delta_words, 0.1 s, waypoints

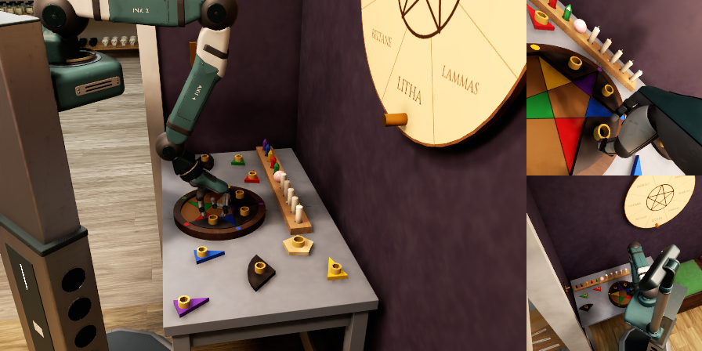R -130 724 1160, -5 100 -2, 99 5 9, 23, tips 16 20 125, 15 73 126, 6 43 71. Base. Camera 782, 0 46 89, 100 -1 0

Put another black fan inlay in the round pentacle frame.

R right 18 up 19 near 27 tipaway 0 open 1t500499500i500500500m500500502 B500500500
